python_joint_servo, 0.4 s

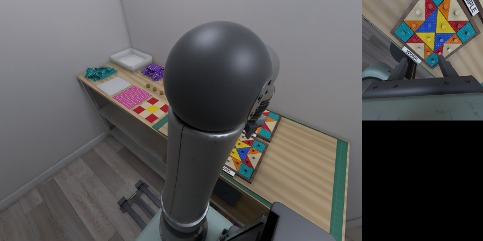R joints 99 0 8 126 0 54 -52, 31 -350 997, 0 0 -100, -63 -77 0, 70. Torso joints 473. Base. Camera -18 87 1486, 43 -54 -72, -79 -62 0
arm.servo_j([1.736, 0.002, 0.137, 2.204, 0.003, 0.937, -0.914])
arm.gripper.move(0.070)
torso.move(0.473)
base.move(0.000, 0.000, 0.000)

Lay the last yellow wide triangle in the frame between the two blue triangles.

finish()
